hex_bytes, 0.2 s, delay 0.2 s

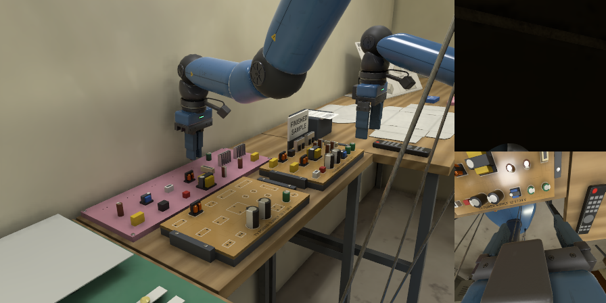R 364 289 951, 0 100 0, 61 0 79, 94. L -101 337 942, -7 100 5, 61 0 79, 12. Camera 382, -1 34 94, 100 4 0

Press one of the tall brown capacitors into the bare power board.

8008008008008008000005B473577E800800800F05
